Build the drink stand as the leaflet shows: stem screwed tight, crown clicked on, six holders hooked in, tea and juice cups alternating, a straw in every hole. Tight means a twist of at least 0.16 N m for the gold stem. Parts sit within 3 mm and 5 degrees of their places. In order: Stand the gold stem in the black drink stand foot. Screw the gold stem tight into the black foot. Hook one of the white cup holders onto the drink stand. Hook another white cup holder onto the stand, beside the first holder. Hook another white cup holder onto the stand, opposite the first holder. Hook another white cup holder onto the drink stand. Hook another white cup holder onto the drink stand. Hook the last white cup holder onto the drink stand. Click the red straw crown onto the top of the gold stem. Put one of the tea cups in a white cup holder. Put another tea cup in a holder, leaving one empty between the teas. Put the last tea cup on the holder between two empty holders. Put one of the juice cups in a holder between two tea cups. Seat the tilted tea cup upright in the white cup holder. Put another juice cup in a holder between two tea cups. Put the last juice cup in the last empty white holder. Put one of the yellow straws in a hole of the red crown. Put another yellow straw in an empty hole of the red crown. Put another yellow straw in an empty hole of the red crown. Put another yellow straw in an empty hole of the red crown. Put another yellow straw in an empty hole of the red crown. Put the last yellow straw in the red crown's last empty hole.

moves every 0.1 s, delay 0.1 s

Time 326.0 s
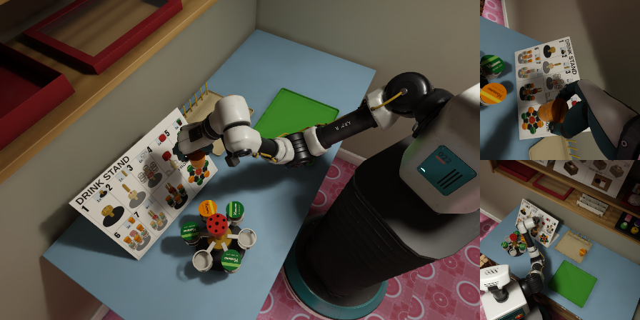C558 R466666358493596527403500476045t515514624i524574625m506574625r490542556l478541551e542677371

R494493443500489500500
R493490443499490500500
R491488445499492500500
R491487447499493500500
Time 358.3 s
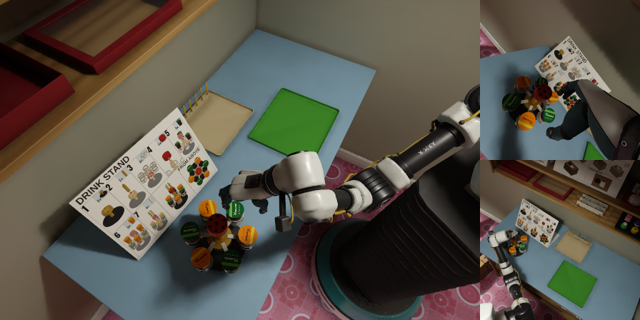C558 R501663319500600501403500523073t515503624i524591625m506591625r490540566l479539559e585664331

R492535517500519500500
R492537518499520501500
R492538518499520501500
R492537517500518500500
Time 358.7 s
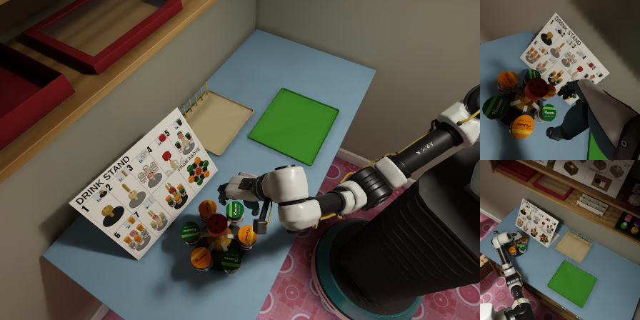C558 R497677325500600500411500546073t515503624i524591625m506591625r490540566l479539559e586669335

R494532514500515500500
R495525511500512501500
R498516507500508501500
R499510504500505500500
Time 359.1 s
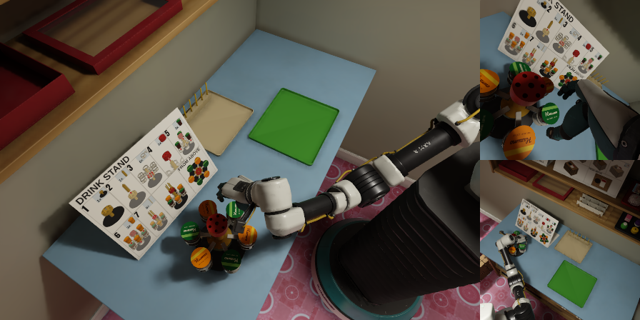C558 R494691331500600500423500564073t515503624i524591625m506591625r490540566l479539559e586670338

hold
R501499501500501500500
hold
hold
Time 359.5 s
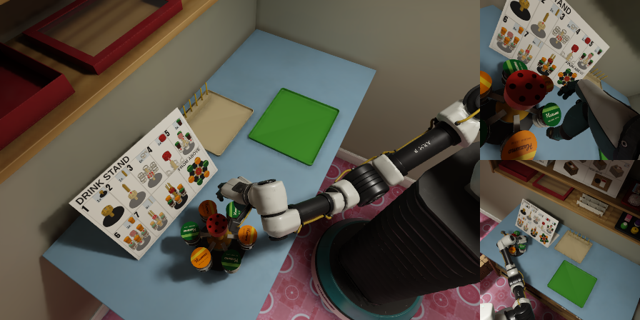C558 R494694333500600500427500568073t515503624i524591625m506591625r490540566l479539559e586670338

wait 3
R501507499t500505500i500494500m500495500
R501515499
R501521499t500505500i500494500m500495500
R501518499500500501500t500505500i500494500m500495500
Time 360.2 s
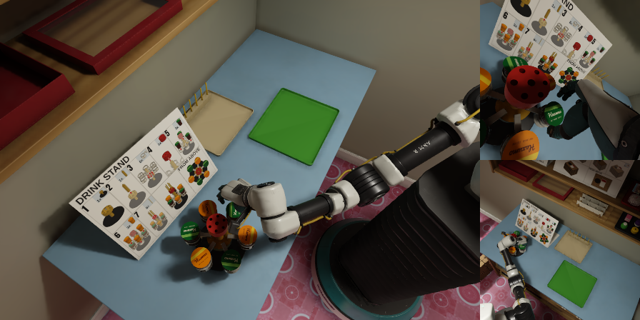C558 R494698332500600500427501568064t515507624i524585625m506586625r490540566l479539559e586671338

R502514499i500495500m500495500
R502509500t500504500i500495500m500495500
R502504500t500504500i500495500m500495500
R501501500t500504500i500495500m500495500
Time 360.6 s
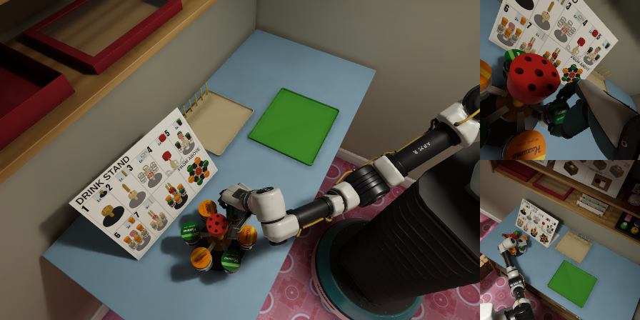C558 R494704332500600500427500568053t515512624i524579625m506580625r490540566l479539559e588673339

Rt500504500i500495500m500495500
Rt500499500i500495500m500495500
Rt500501500i499500500m500499500
Rt500507499i499499500m500498499r500500499
Rt501514498i499497499m500496498r500500497l500500498
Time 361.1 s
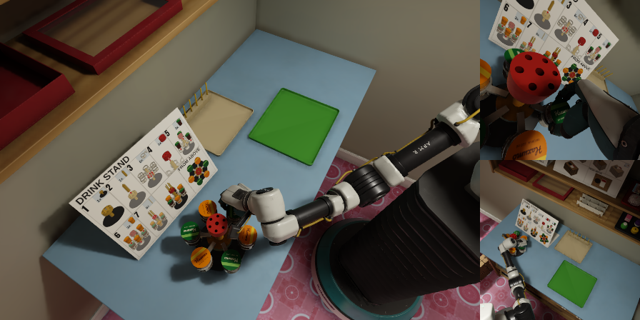C558 R493704332500600500427500568048t515512624i524575625m506576626r490540566l479539559e588673339

Rt501516498i500494499m500494498
Rm500493498r500500497l501500497
R502497500t501515498i499492499m500491498r500500497
R502495500r500500497l501501498
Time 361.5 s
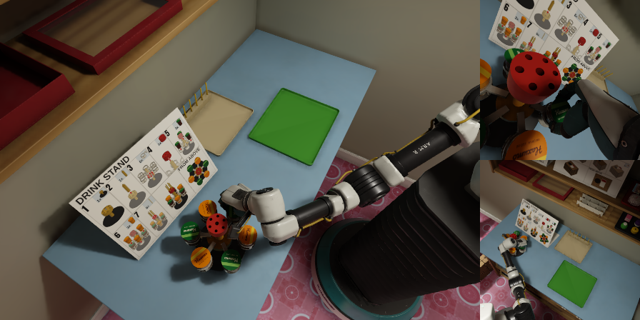C558 R493704332500600500427500568045t515515624i524574625m506576625r490540562l479539557e588673339

R501494499r500500497l500500498
hold
R501498499m500492498r500501497l500500498
R501501499
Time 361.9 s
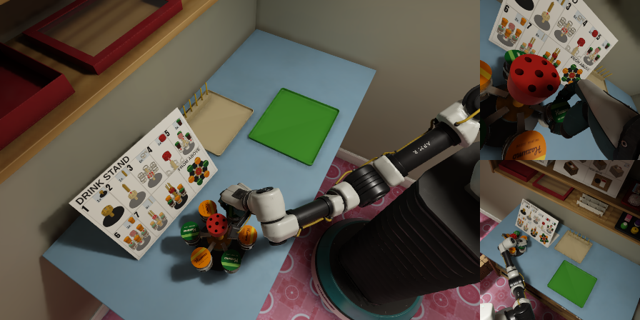C558 R493703332500600500427500568044t515515624i524574625m506576625r490540559l479539554e587673339

R501501499
Rt500515498r499501498l500501498
R502498500
hold
R502498500501500500500r500502499l500501499
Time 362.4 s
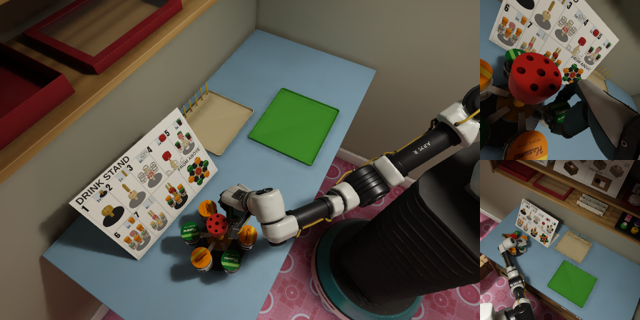C558 R493704332500600500427500568044t515515624i524574625m506576625r490541556l478541551e588673339

hold
hold
Rt500511499i500495499m500494499
R501499500t500504500i500498500m500498500
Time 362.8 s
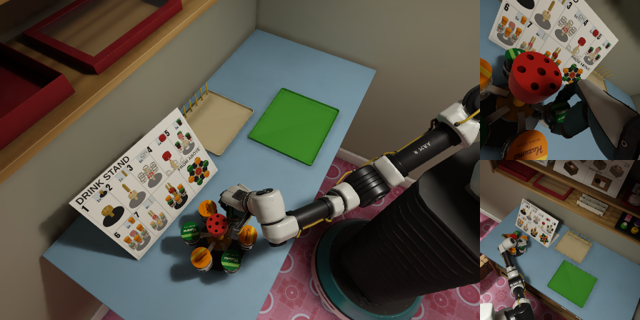C558 R493704332500600500427500568044t515515624i524574625m506576625r490543555l478542551e588673338

Rt500499500i500501500m500501500r500499500
R501498500t500497500i500503500m500503500
R502497499t500495500i500505500m500505500
R502495499t500487500i500516500m500513500r500499502l501498503
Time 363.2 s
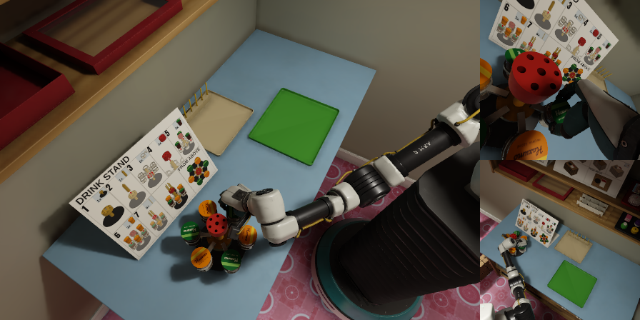C558 R493704332500600500427500568050t514512624i524576625m506578625r490542556l478542551e587673338

R502490499501500502500t501491500i500513500r500499506l501498505
R502485500502500503500r500499505l500499504
R502479499503500504500l500500502
R502476499503500503500r500499505l500500502
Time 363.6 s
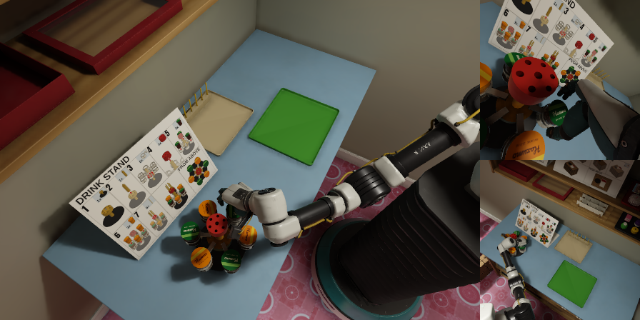C558 R493701332497600502427497568072t515503624i524590625m506590625r490541561l478540555e588673338

R502478499503500503500t500501500
R502482499503500503500t500501500r500500504l500500502
R502490499l500500502
R501494499501500501500
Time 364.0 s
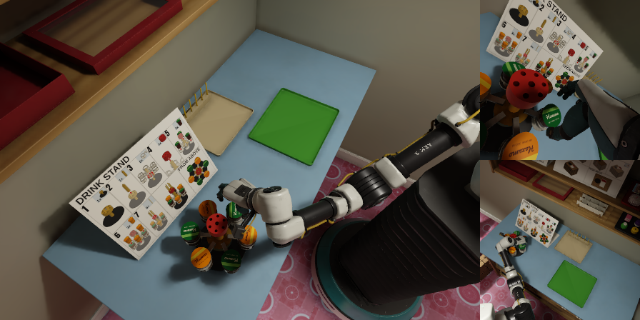C558 R493693332493600506427491568072t515503624i524590625m506590625r490540566l478540557e588672337

R501498500
Rl501500501
hold
Ri499501500m500499500
Rt500496500i498505500m499487497
Rt500491500i495511500m499465482
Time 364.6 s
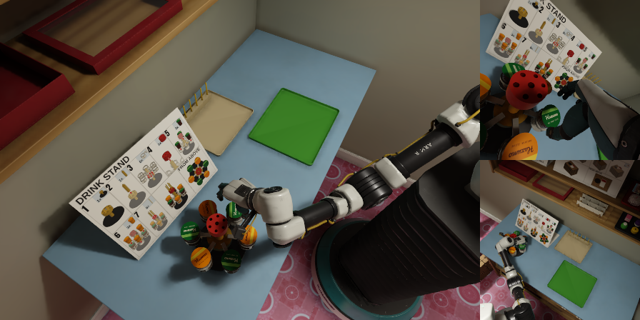C558 R493693332493600507427490568072t515503624i523590625m506589625r490540566l479539559e588672336

Rt500487499i494513499m500460463
Rt500489499i494509498m501471455
hold
hold
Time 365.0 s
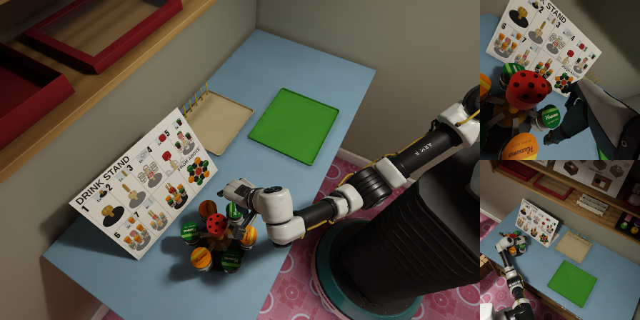C558 R493693332493600507427490568070t515489623i516604625m506545582r490540566l479539559e588672336

Ri499503499
hold
R502498501t500508501i500496500m500500499
R502498509501499500500t500516501i500488501
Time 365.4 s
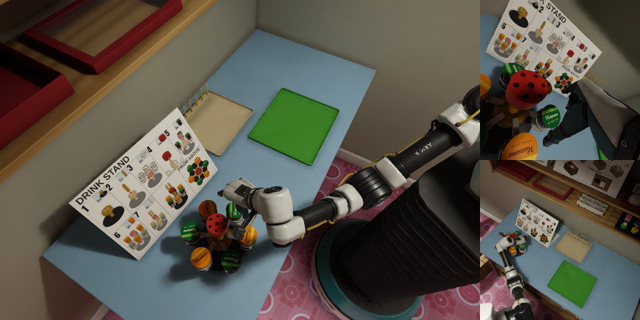C558 R493693332493600507427490568070t515489623i515604624m506544575r490540566l479539559e588672336

R503498520502499499500t500515501i500486501
R504498533503498497500t500512500i500487500
R504498542504498496500t500512500i500488500
R504498548505497496500t500513500i500488500
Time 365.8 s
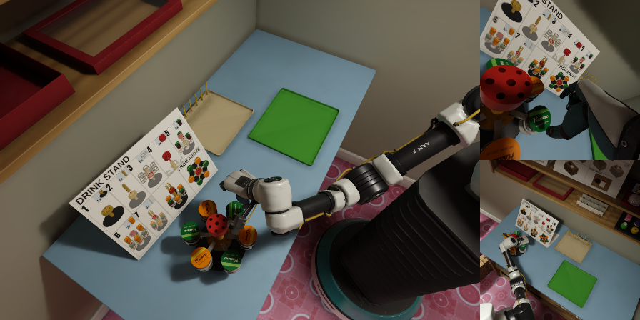C558 R494693341495599509425490566043t515507625i515586625m506544574r490540566l479539559e588674341

R505498551506496496500t500512500i500488500
R505498554506496496500t500510500i500488500
R505497554506497496500t500509500i500488500
R505497554506497496500t500509500i500489500
